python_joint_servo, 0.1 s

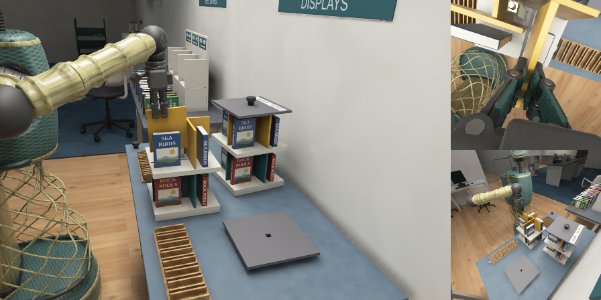R joints 155 83 45 123 -74 -99 44, 527 -462 384, 5 4 -100, -9 -100 -4, 8. Torso joints 604. Base. Camera 275 -1562 725, 38 84 -39, 92 -40 4
arm.servo_j([2.699, 1.452, 0.788, 2.151, -1.294, -1.731, 0.768])
arm.gripper.move(0.008)
torso.move(0.604)
base.move(0.000, 0.000, 0.000)

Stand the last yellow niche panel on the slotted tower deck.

arm.servo_j([2.674, 1.477, 0.759, 2.176, -1.340, -1.694, 0.770])
arm.gripper.move(0.000)
